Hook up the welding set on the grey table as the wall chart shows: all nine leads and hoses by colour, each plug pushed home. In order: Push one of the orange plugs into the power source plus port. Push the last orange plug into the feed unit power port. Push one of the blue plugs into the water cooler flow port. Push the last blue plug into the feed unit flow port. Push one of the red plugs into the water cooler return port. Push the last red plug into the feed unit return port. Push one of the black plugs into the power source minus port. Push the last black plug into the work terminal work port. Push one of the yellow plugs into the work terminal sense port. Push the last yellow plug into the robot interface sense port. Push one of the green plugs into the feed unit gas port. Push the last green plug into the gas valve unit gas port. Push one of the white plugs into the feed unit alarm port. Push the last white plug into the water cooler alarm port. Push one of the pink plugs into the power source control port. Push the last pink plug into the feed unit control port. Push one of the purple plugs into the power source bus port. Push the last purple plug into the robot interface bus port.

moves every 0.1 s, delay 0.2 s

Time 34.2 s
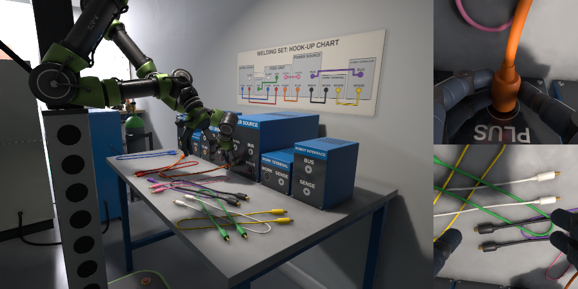C513 R485556455503600505421500561084t500449646i512550647m488550647e397500418 L516594551525595518443500582018t500518644i512482646m488482646e438499534

L507498505
Lt500476488i500520492m500520492
L506498504
L503498502
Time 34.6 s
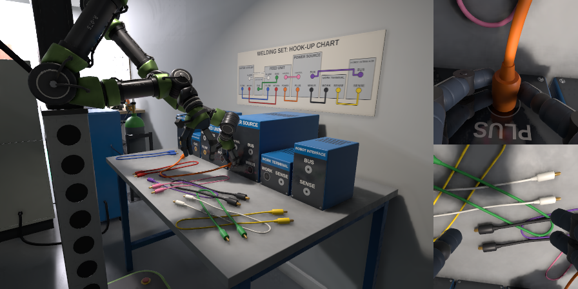C513 R485556455504600505421500561084t500449646i512550647m488550647e397500418 L517594552524595518443500582018t500518644i512482646m488482646e439498534

L499498499
L497498498
L496499498
hold
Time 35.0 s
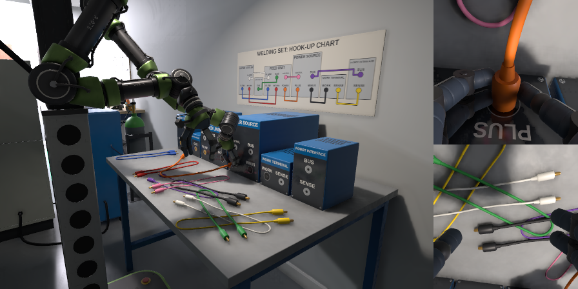C513 R486556456503600505421500561084t500449646i512550647m488550647e397500418 L516594552525595518443500582018t500517644i512482646m488482646e437500534

hold
hold
hold
hold
